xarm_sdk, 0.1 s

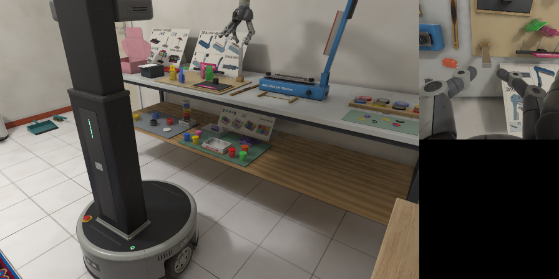R 754 -155 1027, 0 7 -100, 6 100 7, 35, tips 0 -35 176, 30 123 158, 0 24 177, -30 123 158. Base. Camera -727 -964 1211, 74 52 -43, 57 -82 -2
arm.set_servo_cartesian([753.8, -155.1, 1027.3, 176.0, 0.0, 176.4])
arm.set_gripper_position(196)
arm.move_thumb(0.0, -34.6, 175.6)
arm.move_index(30.3, 123.3, 158.3)
arm.move_middle(0.0, 23.8, 177.0)
arm.move_ring(-30.3, 123.4, 158.3)
base.move(0.0, 0.0, 0.0)

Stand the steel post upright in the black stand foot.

arm.set_servo_cartesian([752.9, -155.4, 1026.1, 175.9, 0.0, 176.4])
arm.set_gripper_position(149)
arm.move_thumb(0.0, -26.6, 173.6)
arm.move_index(30.3, 122.3, 159.3)
arm.move_middle(0.0, 17.8, 175.0)
arm.move_ring(-30.3, 122.3, 159.3)
base.move(0.2, 0.0, 0.0)
